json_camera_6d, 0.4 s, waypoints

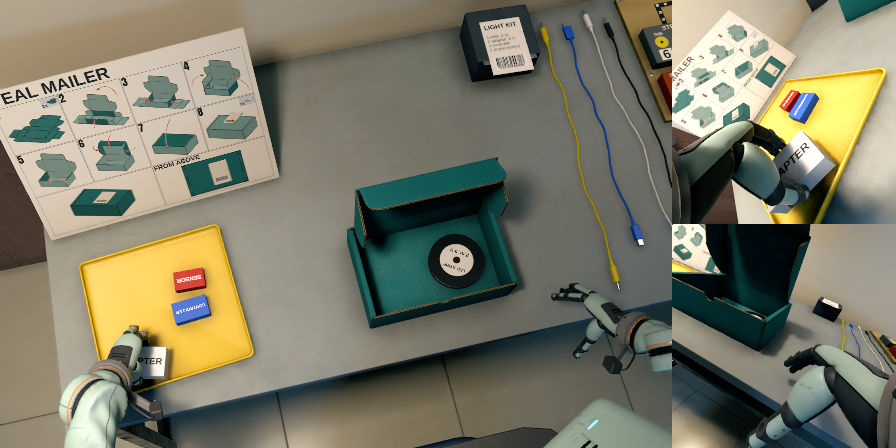R 385 167 1327, -41 41 81, -22 -91 35, 81, tips 13 -11 103, 18 89 104, 3 90 105. L -320 223 1307, 0 35 94, -3 94 -35, 44, tips 13 -9 104, 18 -66 105, 3 -66 105. Base. Camera 2143, 0 -35 -94
{"right": {"position": [0.385, 0.167, 1.327], "rotation": [-0.883, 0.036, -0.469, -0.222, -0.910, 0.349], "gripper": 0.081, "thumb": [0.013, -0.011, 0.103], "index": [0.018, 0.089, 0.104], "middle": [0.003, 0.090, 0.105]}, "left": {"position": [-0.320, 0.223, 1.307], "rotation": [1.000, 0.023, -0.012, -0.026, 0.936, -0.351], "gripper": 0.044, "thumb": [0.013, -0.009, 0.104], "index": [0.018, -0.066, 0.105], "middle": [0.003, -0.066, 0.105]}, "base": [0.000, 0.000, 0.000]}

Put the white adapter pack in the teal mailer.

{"right": {"position": [0.386, 0.167, 1.327], "rotation": [-0.882, 0.036, -0.470, -0.222, -0.910, 0.349], "gripper": 0.081, "thumb": [0.013, -0.011, 0.103], "index": [0.018, 0.090, 0.105], "middle": [0.003, 0.090, 0.105]}, "left": {"position": [-0.319, 0.214, 1.285], "rotation": [1.000, 0.023, -0.013, -0.027, 0.936, -0.351], "gripper": 0.029, "thumb": [0.014, -0.021, 0.103], "index": [0.018, -0.058, 0.104], "middle": [0.003, -0.061, 0.104]}, "base": [0.000, 0.000, 0.000]}
